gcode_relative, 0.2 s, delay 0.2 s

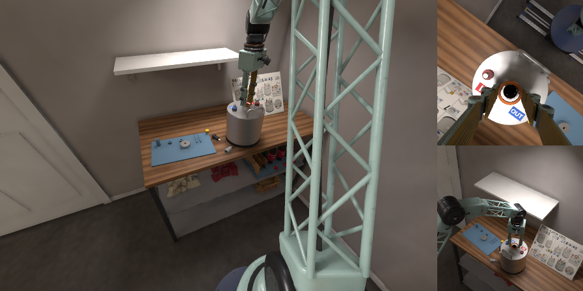R 758 -307 260, 0 1 -100, -45 89 0, 58. Camera 57 176 658, 69 -31 -66, -41 -91 0

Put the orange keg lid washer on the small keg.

G91 G1 X-0.1 Y-0.1 Z-4.3 A0.0 B0.0 C0.0 S48.0
